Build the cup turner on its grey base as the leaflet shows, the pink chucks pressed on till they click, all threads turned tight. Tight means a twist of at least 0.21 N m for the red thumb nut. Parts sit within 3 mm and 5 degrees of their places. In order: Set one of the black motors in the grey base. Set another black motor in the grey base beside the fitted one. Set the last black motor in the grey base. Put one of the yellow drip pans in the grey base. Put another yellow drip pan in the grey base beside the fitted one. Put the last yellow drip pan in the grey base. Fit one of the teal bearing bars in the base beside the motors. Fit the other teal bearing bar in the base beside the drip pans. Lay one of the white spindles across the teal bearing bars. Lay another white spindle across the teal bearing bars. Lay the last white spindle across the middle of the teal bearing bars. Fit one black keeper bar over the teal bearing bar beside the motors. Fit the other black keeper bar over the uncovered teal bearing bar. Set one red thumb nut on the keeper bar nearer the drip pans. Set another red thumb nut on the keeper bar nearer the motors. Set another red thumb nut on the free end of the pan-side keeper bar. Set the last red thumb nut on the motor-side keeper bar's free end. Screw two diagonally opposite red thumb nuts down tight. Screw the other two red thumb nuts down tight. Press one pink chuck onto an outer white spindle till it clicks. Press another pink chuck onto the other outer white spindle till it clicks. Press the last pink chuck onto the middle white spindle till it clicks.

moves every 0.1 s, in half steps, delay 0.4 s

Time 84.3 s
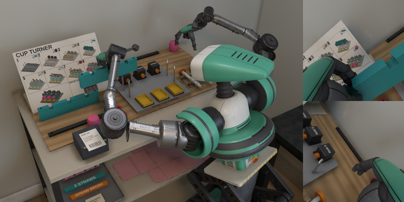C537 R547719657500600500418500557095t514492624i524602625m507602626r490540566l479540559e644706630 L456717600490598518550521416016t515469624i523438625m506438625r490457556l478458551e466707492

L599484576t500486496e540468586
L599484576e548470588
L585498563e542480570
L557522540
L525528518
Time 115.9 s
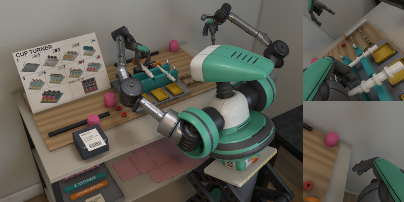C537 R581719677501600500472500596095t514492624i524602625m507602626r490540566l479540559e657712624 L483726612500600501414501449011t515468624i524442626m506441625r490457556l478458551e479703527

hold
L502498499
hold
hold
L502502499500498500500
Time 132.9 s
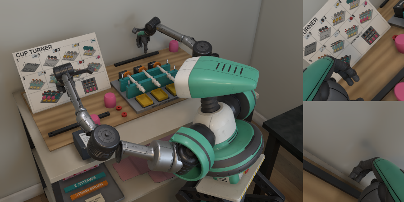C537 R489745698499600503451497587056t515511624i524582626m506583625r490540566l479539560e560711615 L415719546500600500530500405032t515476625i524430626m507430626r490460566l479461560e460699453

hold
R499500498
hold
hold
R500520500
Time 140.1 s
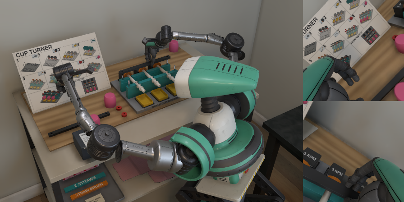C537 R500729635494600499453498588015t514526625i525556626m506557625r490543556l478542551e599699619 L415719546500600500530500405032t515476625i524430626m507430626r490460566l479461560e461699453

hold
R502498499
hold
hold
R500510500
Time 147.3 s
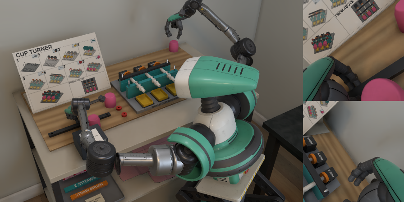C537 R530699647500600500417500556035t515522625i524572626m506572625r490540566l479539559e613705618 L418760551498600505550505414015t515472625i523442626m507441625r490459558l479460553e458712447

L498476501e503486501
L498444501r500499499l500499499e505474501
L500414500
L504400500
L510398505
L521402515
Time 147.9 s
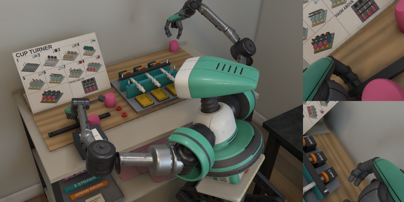C537 R530699647500600500417500556035t515522625i524572626m506572625r490540566l479539559e613705618 L418758552498600505550505414015t515472625i523442626m507441625r490458556l478459552e458709447

L547424535e509460530
L575448555
L593470570
L600478578
L600486578e514466562
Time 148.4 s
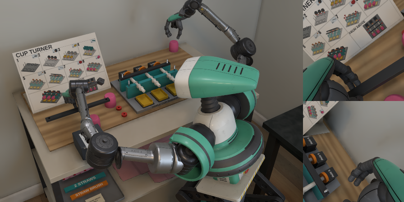C537 R530699647500600500417500556035t515522625i524572626m506572625r490540566l479539559e613705618 L420734553498600505550506414015t515472625i523442626m507441625r490457555l478458551e460701451

L602486577500498500500e519464563
L602486577e523466570
R502500499 L602486577e526472575
L600484578e533472578
L602486577e538474580
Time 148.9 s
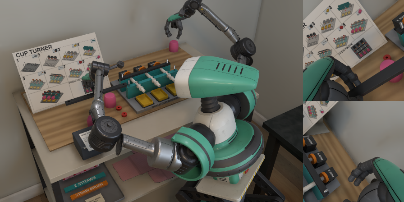C537 R530699647500600500417500556035t515522625i524572626m506572625r490540566l479539559e613705618 L444728571498600504550505414015t515472625i523442626m507441625r490457555l478458551e463693465

L602486577e545476583
L602484577e550482584
L602484577e556488585
L601488575499500498500e562494584
L601486575e567504588
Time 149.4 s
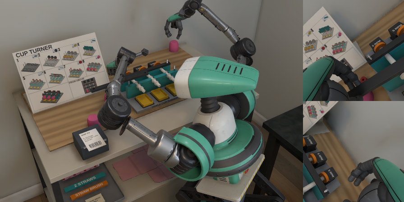C537 R530699647500600500417500556035t515522625i524572626m506572625r490540566l479539559e613705618 L470725590498600504551505414015t515472625i523442626m507441625r490457555l478458551e472686485

L594490572e565518582
L570510554e546522561
L539528530e519524535
L515524510
hold
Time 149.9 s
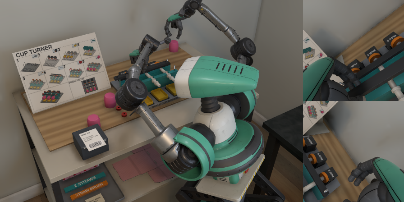C537 R530699647500600500417500556035t515522625i524572626m506572625r490540566l479539559e613705618 L498721611498600503551504414015t515472625i523442626m507441625r490457555l478458551e488686506

hold
L500498500
L500500500
hold
hold
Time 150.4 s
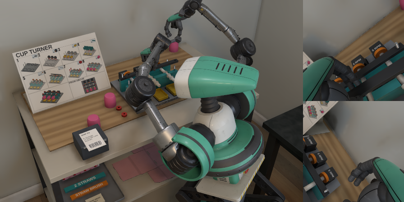C537 R530699647500600500417500556035t515522625i524572626m506572625r490540566l479539559e613705618 L503725615498600504551504414015t515472625i523442626m507441625r490457555l478458551e490689511

L499500498
L499500498
hold
hold
L500504500
L500512500
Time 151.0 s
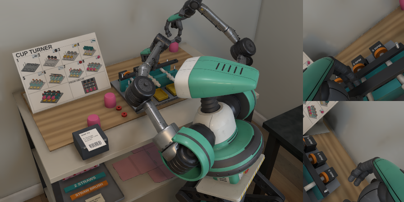C537 R530699647500600500417500556035t515522625i524572626m506572625r490540566l479539559e613705618 L503725615498600504551504414015t515472625i523442626m507441625r490457555l478458551e490689511

L500516500499498498500
L499516498
L502514499
L502514499
L502512499
L499512498
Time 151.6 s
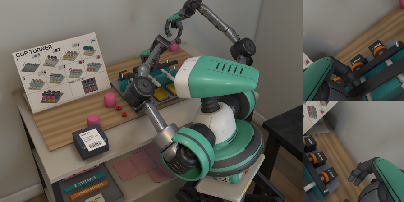C537 R530699647500600500417500556035t515522625i524572626m506572625r490540566l479539559e613705618 L503728615499600503552503415015t515472625i523442626m507441625r490457555l478458551e489690511

Le492512502
L500502500
hold
hold
hold
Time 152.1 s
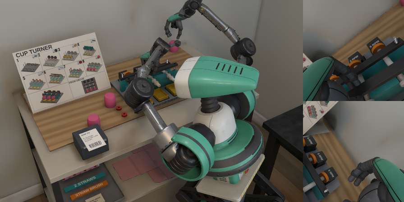C537 R530699647500600500417500556035t515522625i524572626m506572625r490540566l479539559e613705618 L503731615499600503552503415015t515472625i523442626m507441625r490457555l478458551e488692511

hold
Lt501484495m499505498
L502496499
hold
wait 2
L502508499501500502500
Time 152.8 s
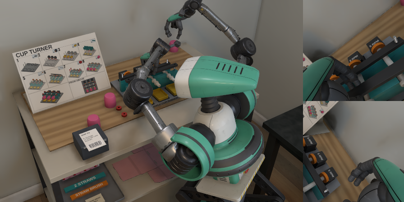C537 R530699647500600500417500556035t515522625i524572626m506572625r490540566l479539559e613705618 L503732615499600503552503415015t514471625i523442626m506441625r490457555l478458551e488692511

L503516498502498503500
L502524499e490518503
L502524499e490522506
L500518500e492516502
Le498504501
hold
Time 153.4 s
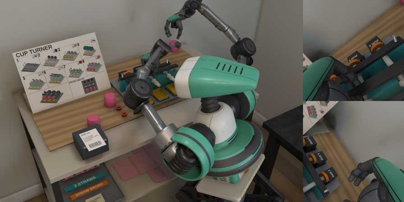C537 R530699647500600500417500556035t515522625i524572626m506572625r490540566l479539559e613705618 L503733615498600504553505415015t514471625i523442626m506441625r490457555l478458551e487693511

hold
L502506499
L500512500503498501500
L500510500
hold
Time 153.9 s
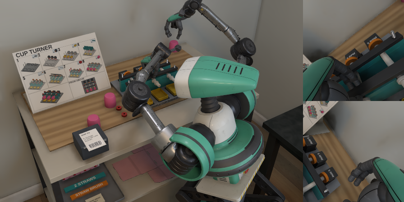C537 R530699647500600500417500556035t515522625i524572626m506572625r490540566l479539559e613705618 L503736615498600504553505415015t514471625i523442626m506441625r490457555l478458551e486696512

hold
L500502500t501492498i500504499m500503499
Lt500501500i500501500m500501500
Li500499500m500499500
Lt500502500i499498500m500498500
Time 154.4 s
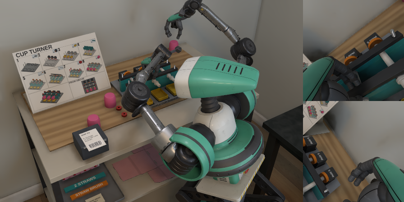C537 R530699647500600500417500556035t515522625i524572626m506572625r490540566l479539559e613705618 L503738615497600505553506416015t514471624i523442626m506441625r490457555l478458551e486696512

Lt500502500i499498500m500498500
Lt500503500i500497500m500497500
Lt501509500i500490499m500491499r500501504l500501503
Lt501511500i500489499m500490499
Lt501510500m500493500r500502507l501502506
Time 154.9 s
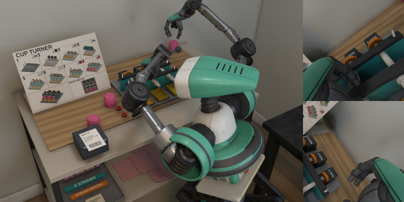C537 R530699647500600500417500556035t515522625i524572626m506572625r490540566l479539559e613705618 L503738615497600505553506416019t514473624i523440626m506439626r490457555l478458551e486696512

Lt501501500i501497500r500501504l501501503
Lt500496500l500500503
Lt500495500r500500502l500500502
L499484498
L499460498t500498500r500500502
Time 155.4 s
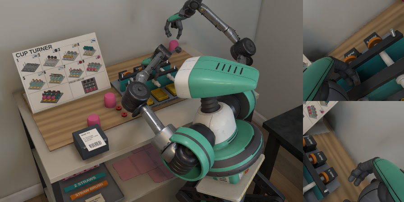C537 R530699647500600500417500556035t515522625i524572626m506572625r490540566l479539559e613705618 L503738615497600505553506416041t515484624i523428625m506428625r490459562l478460556e486696512

L495442491500496500500r500500502l501500501
L487442478500490500500
L468458451500478500500
L449478423499464498500l500501501e469468449
L435494404499454498500e462468437
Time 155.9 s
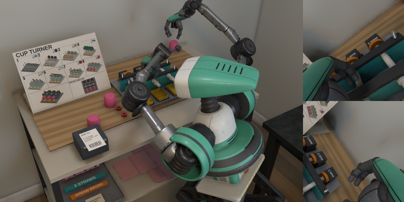C537 R530699647500600500417500556035t515522625i524572626m506572625r490540566l479539559e613705618 L503732615497600505554506416036t515478624i524428625m506428625r490460565l478460558e486694511

L429500398498448501500
L430502395498448501500
L431502397497448499500e467486433
L428502396497448499500e473486435
L429504398497448499500e476488437
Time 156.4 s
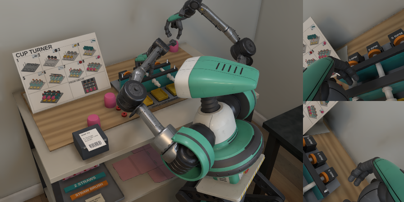C537 R530699647500600500417500556035t515522625i524572626m506572625r490540566l479539559e613705618 L492727599497600505574506433035t515478624i524428625m506428625r490460566l479461560e479687499

L438522409498454501500
L453550430498466501500
L470580457497478499500
L486594480e482528497
L497590495
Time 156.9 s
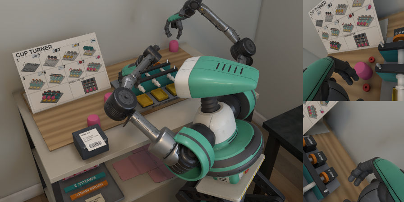C537 R530699647500600500417500556035t515522625i524572626m506572625r490540566l479539559e613705618 L474727574495600502596505471035t515478624i524428625m506428625r490460566l479461560e472685483

L502576499
L502552499
L500526500
hold
hold
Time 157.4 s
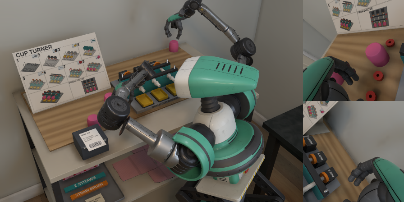C537 R530699647500600500417500556035t515522625i524572626m506572625r490540566l479539559e613705618 L469747566495600501599505484035t515478624i524428625m506428626r490460566l479461560e467692481

hold
L500520500t500503500i500497500m500496500
L500540500
L500548500t500503500
L500536500e498508504
L502520499
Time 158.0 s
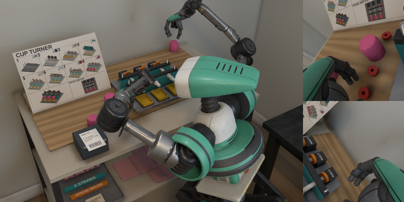C537 R530699647500600500417500556035t515522625i524572626m506572625r490540566l479539559e613705618 L469753566495600501599505484037t515479624i524427625m506427626r490460566l479461560e466694482

hold
hold
hold
hold
Lt500495500i500505500m500505500
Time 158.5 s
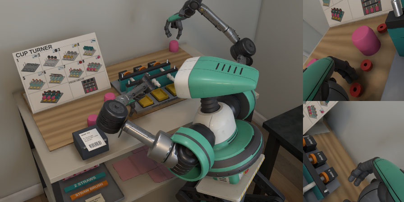C537 R530699647500600500417500556035t515522625i524572626m506572625r490540566l479539559e613705618 L469761566495600501599505484042t515481624i524425625m506424626r490460566l479461560e465696483

hold
Lt500495500i500505500m500506500
Lt500496500i500505500m500506500
Lt500496500i500505500m500506500
Lt500496500i500505500m500506500
Lt500495500i500505500m500506500
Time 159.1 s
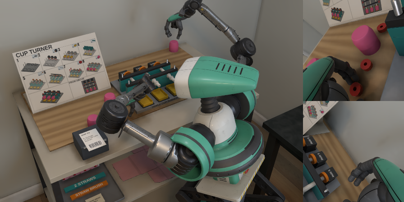C537 R530699647500600500417500556035t515522625i524572626m506572625r490540566l479539559e613705618 L469761566495600501599505484033t515477624i524430625m506429626r490460566l479461560e465696483

Lt500495500i500505500m500506500
Lt500500499i499506500m500501500
Lt500495498i499502499m500503498
Lt501488497i499503498m500505497r500500498l500499498
L500500500t501484496i499504498m500506497r500500497l501500497
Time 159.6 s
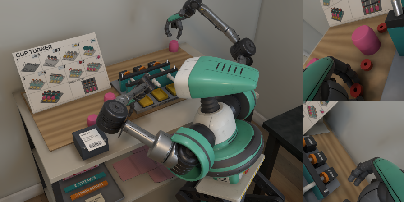C537 R530699647500600500417500556035t515522625i524572626m506572625r490540566l479539559e613705618 L469761566495600501599505484022t515474625i524437626m506438626r490460566l479461560e465696483

Lt501488498i499504499m500505498r500500497l501499497
Lr500500497l501499497
Lr500500497
Li499505498r500500497l500500498
Lt500488497r500500497l500500498
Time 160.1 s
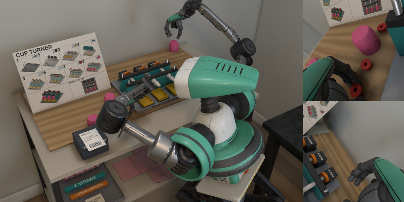C537 R530699647500600500417500556035t515522625i524572626m506572625r490540566l479539559e613705618 L469761566495600501599505484021t515473624i524437625m506438625r490460563l479461557e465696483

Lm500506498l500500498
Lr500499497l500499498
Ll500499498
Lt501487497i499506499m499507497
L500496500r499499499l500499499
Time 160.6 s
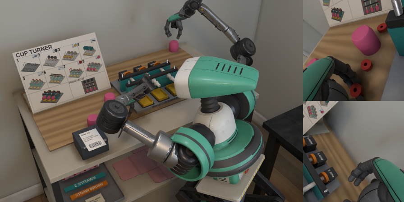C537 R530699647500600500417500556035t515522625i524572626m506572625r490540566l479539559e613705618 L469761566495600501599505484021t515473624i523437625m506438625r490460559l479460553e465696483

L500474504500502500500
L502446515501508502500t501486496r500498499
L507422538501522502500
L512412558500534500500e517476513
L513408572500542500500i499507498e522474522
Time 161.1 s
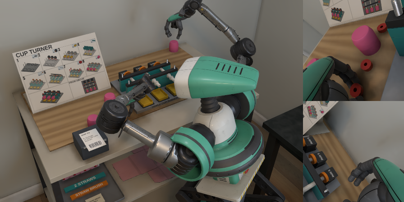C537 R530699647500600500417500556035t515522625i524572626m506572625r490540566l479539559e613705618 L469759566495600501599505484020t515473624i523437626m506438625r490458556l478458551e466696483

L513406576500544500500m500508497
L513406576500544500500
L513408576500544500500
L514424573500542500500
L511450566501538502500
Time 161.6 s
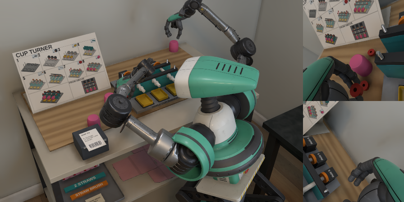C537 R530699647500600500417500556035t515522625i524572626m506572625r490540566l479539559e613705618 L471738581495600502590505457020t515473624i523437626m506438625r490457556l478458551e470690486

L506496541503524501500e508506521
L500532516
L500536500
hold
hold
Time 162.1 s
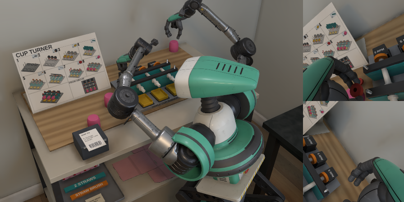C537 R530699647500600500417500556035t515522625i524572626m506572625r490540566l479539559e613705618 L474724597496600503571505430020t515473624i524438626m506438625r490457556l478458551e475690495

hold
L500504500502500499500
L497510499503502498500
L497514499
L497512499501500497500
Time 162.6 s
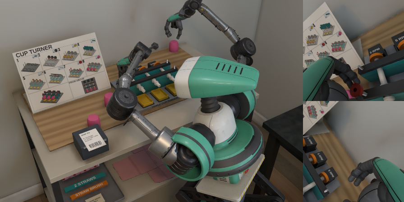C537 R530699647500600500417500556035t515522625i524572626m506572625r490540566l479539559e613705618 L474727597496600504571505430020t515473624i524438626m506438625r490457556l478458551e474691495

L500512500
L500512500
hold
hold
hold
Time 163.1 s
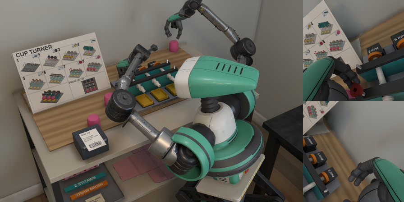C537 R530699647500600500417500556035t515522625i524572626m506572625r490540566l479539559e613705618 L474730597498600505571505430020t515473624i524438626m506438625r490457556l478458551e472693494

L502510499
L502522499t500486496m500507497
hold
L500506500
hold
hold
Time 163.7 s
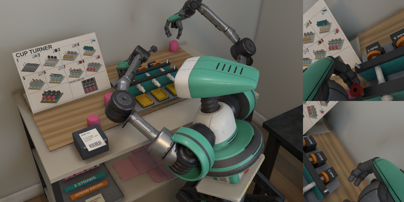C537 R530699647500600500417500556035t515522625i524572626m506572625r490540566l479539559e613705618 L474734597498600505571505430020t515473624i524438626m506438625r490457556l478458551e472694494

Lt500493499i500503499m500504499
Lt501500500i500501500m500501500
Lt500501500i500499500m500499500
Lt500501500i500498500m500498500
Lt500502500i500497500m500498500
Lt500503500i500497500m500497500
Lt500508500i500491500m500491500r500502504l501502502
Li500490500m500489500l500501503
Lr500502507l500502506
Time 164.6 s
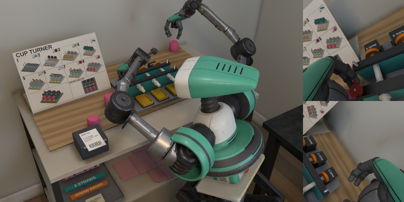C537 R530699647500600500417500556035t515522625i524572626m506572625r490540566l479539559e613705618 L474735597498600505571505430025t515475624i524435626m506435626r490457556l478458551e472694494

Lt500501500
Lr500500504l500500502
Lr500500502l501500502
Lr500500502
hold
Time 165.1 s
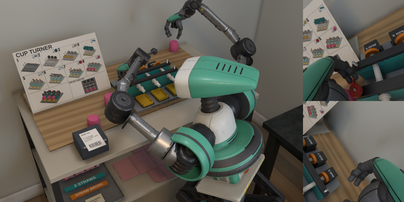C537 R530699647500600500417500556035t515522625i524572626m506572625r490540566l479539559e613705618 L474735598498600505571505430043t515482624i524424626m506424626r490459563l478461557e472694494

L497484499l500500501
L496456500
L474444504500494500500e515480505
L440456513500484500500e517488517
L406482522498476501500e519502528
L389506525498474501500
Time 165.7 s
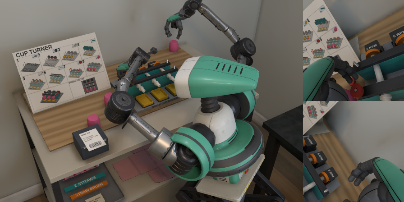C537 R530699647500600500417500556035t515522625i524572626m506572625r490540566l479539559e613705618 L473731598498600505571505430043t515482624i524424626m506424626r490459566l479461559e472694494

L401534522499476503500
L426562516499482503500
L457582510499488503500
L481592504
L496588500e484526493
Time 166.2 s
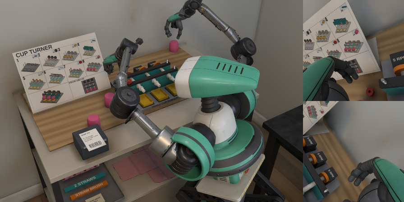C537 R530699647500600500417500556035t515522625i524572626m506572625r490540566l479539559e613705618 L453728602497600503582504443043t515482624i524424626m506424626r490459566l479461559e476695501

L500576500
L502550499
L502524499
hold
hold
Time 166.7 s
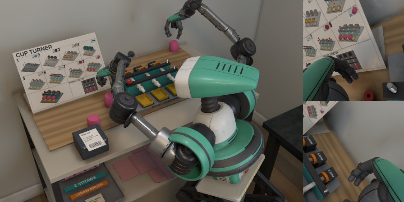C537 R530699647500600500417500556035t515522625i524572626m506572625r490540566l479539559e613705618 L447750604496600503585505448043t515482624i524424626m506424626r490459566l479461559e474703503

hold
L500520500t500495500i500506500m500506500
L500540500
L500548500500502500500t500495500i500506500m500506500
L500536500t500496500i500506500m500506500
L502520499t500496500i500506500m500506500
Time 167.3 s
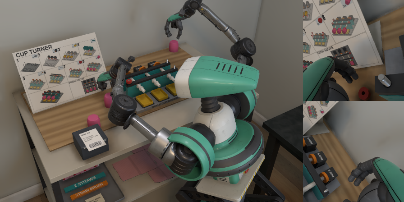C537 R530699647500600500417500556035t515522625i524572626m506572625r490540566l479539559e613705618 L447752604496600503585505448043t515482624i524424626m506424626r490459566l479461559e473705503

Lt500496500i500506500m500506500
Lt500495500i500506500m500506500
Lt500495500i500506500m500506500
Lt500496499i499503499m500502499
Lt501490497i499504498m500503497r500500499l500500499
